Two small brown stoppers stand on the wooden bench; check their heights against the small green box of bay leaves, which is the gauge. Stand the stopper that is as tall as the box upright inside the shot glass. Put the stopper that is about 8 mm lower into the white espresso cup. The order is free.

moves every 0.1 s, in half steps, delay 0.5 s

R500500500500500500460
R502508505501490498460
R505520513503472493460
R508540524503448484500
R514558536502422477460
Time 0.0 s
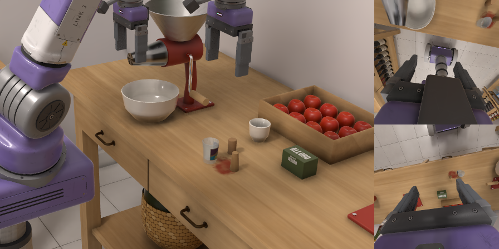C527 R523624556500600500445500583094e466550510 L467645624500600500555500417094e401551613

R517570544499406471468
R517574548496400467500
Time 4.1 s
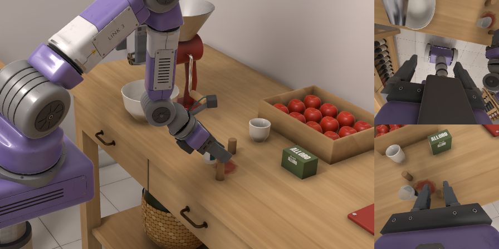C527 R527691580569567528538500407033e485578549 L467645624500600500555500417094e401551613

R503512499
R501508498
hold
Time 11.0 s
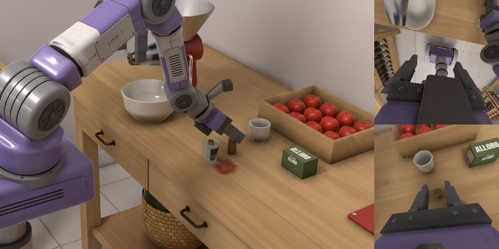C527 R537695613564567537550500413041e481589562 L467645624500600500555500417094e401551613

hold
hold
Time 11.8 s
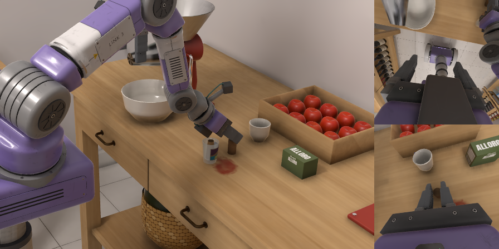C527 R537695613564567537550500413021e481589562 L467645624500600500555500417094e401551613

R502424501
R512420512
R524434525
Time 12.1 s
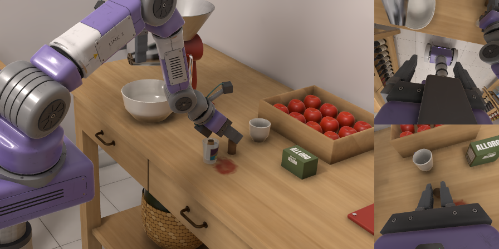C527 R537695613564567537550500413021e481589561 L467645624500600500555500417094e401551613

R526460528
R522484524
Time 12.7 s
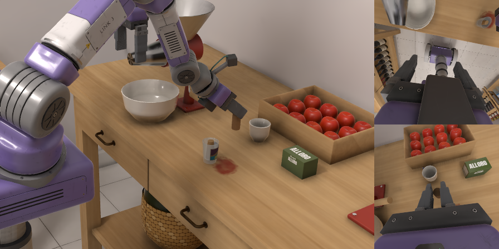C527 R541675616564567537550500413021e473577559 L467644624500600500555500417094e401551613

R501500503
R511500510
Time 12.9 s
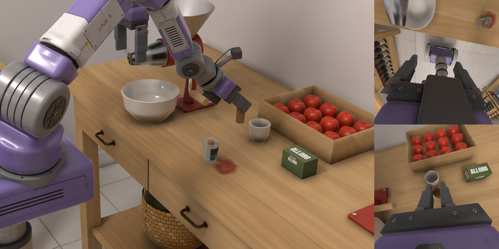C527 R543674618564567537550500413021e472578560 L467645624500600500555500417094e401551613

R525500523
R546502542
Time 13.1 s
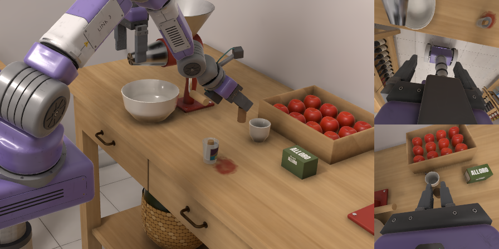C527 R543674618564567537550500413021e472578561 L467644624500600500555500417094e401551613

R561506558
R555516557
R537528547
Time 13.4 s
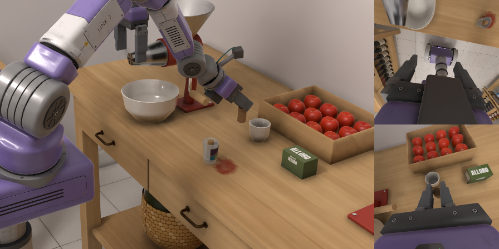C527 R543674619564567537550500413021e472579561 L467644624500600500555500417094e401551613

R519544525
R508554506
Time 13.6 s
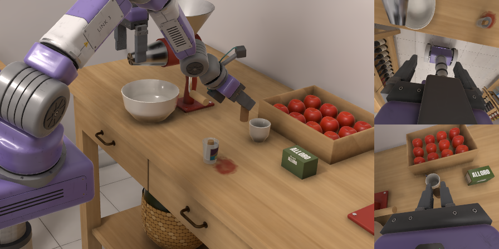C527 R547674622564567537550500413021e471583566 L467644624500600500555500417094e401551613

R503554499
R500548500
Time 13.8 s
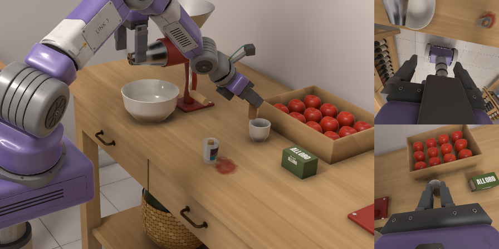C527 R554676628564567537550500413021e467593574 L467645624500600500555500417094e401551613

R500536500
R500524500
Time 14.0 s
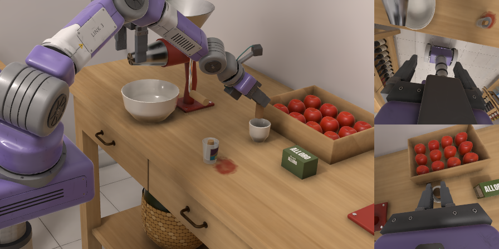C527 R557679633564567537550500414021e465601578 L467645624500600500555500417094e401551613

R500514500
hold
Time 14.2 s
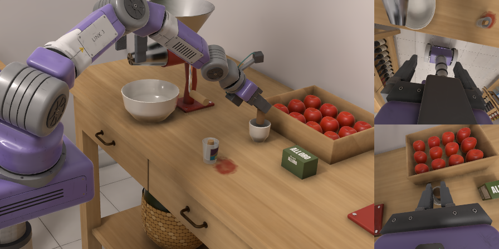C527 R557685633564567537550500413021e468605577 L467644624500600500555500417094e401551613

hold
R500500500
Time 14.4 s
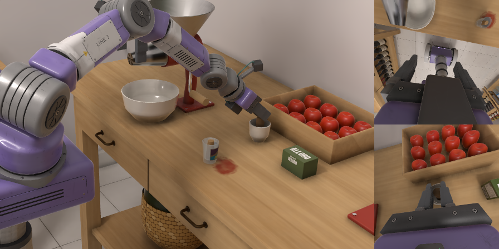C527 R557690633564567537550500413021e471607577 L467645624500600500555500417094e401551613

R500500500500500500504
hold
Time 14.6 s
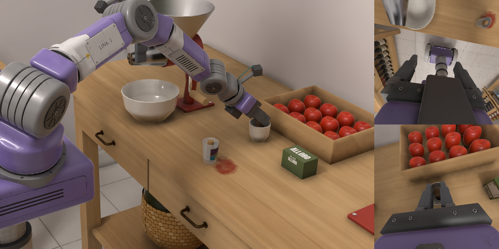C527 R557693633564567537550500413021e471608576 L467644624500600500555500417094e401551613

R500498500
R500488500
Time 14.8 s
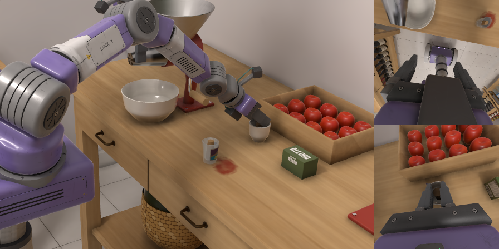C527 R557693633564567537550500413021e472608576 L467644624500600500555500417094e401551613

R500474500
R498452499
R495430493
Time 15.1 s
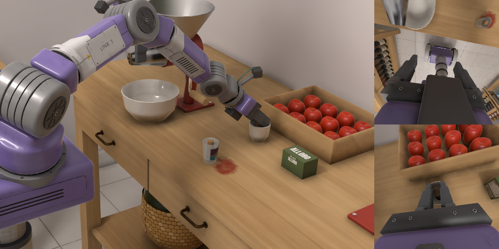C527 R557693633564567537550500413022e472608576 L467645624500600500555500417094e401551613

R482418482
R472418471500500500540
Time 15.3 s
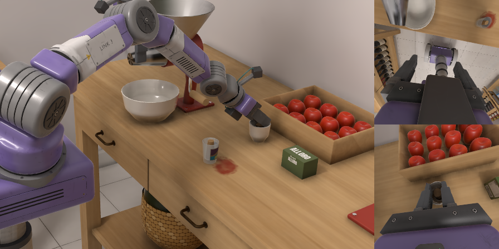C527 R557692633564567537550500413025e471607576 L467645624500600500555500417094e401551613

R463430462500500500540
R460448459500500500540e493416454
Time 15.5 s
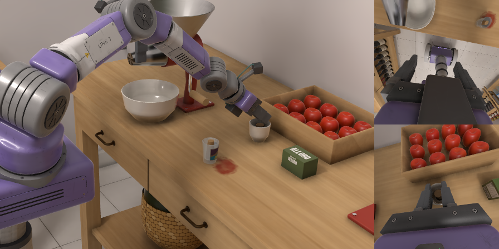C527 R557687633564567537550500413025e469604577 L467645624500600500555500417094e401551613

R469466467498500499540e491444469
R480482482497500501540
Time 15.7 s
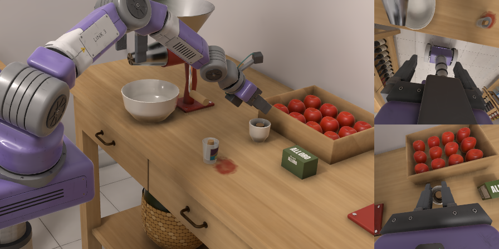C527 R556678631564567537550500413025e466596576 L467645624500600500555500417094e401551613

R491492491499500502538
hold
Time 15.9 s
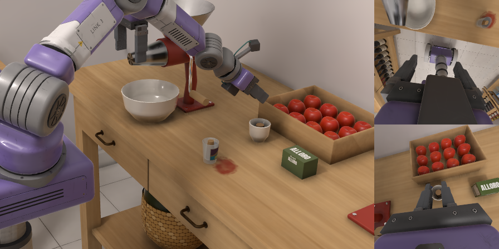C527 R552670627565567538550501413027e466585570 L467644624500600500555500417094e401551613

hold
hold
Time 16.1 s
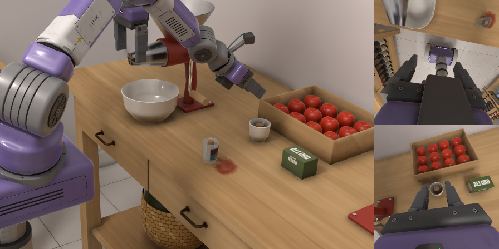C527 R548665624565566537550500413056e465578566 L467644624500600500555500417094e401551613

hold
hold
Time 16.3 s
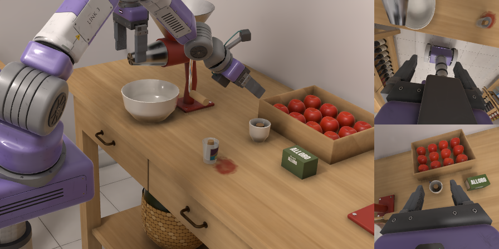C527 R547664623564567537550500413079e464576565 L467645624500600500555500417094e401551613

hold
hold
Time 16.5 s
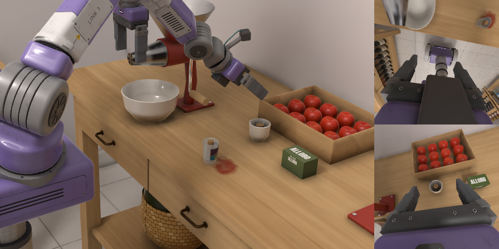C527 R547664622564567537550500413094e464576565 L467645624500600500555500417094e401551613

hold
hold
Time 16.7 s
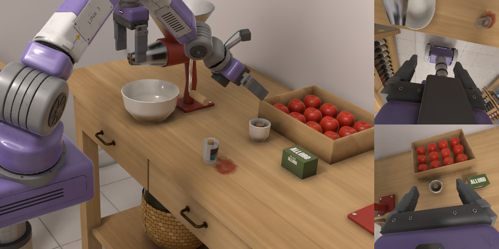C527 R547664623564567537550500413094e464576565 L467645624500600500555500417094e401551613

hold
hold
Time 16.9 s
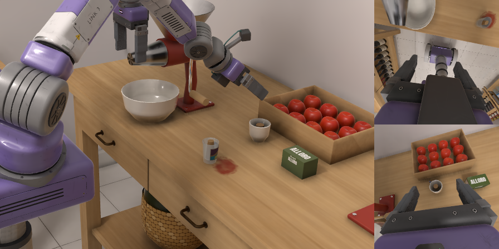C527 R547664623564567537550500413094e464576565 L467645624500600500555500417094e401551613

hold
hold
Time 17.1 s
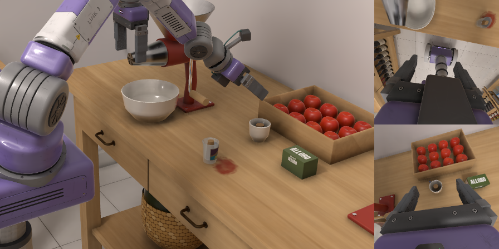C527 R547664623564567537550500413094e464576565 L467644624500600500555500417094e401551613

hold
hold
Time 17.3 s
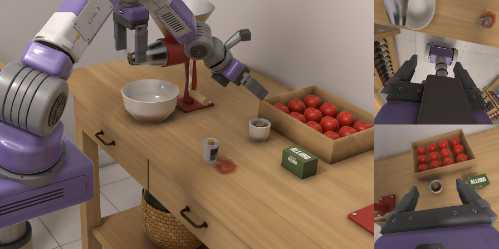C527 R547664623564567537550500413094e464576565 L467644624500600500555500417094e401551613

done
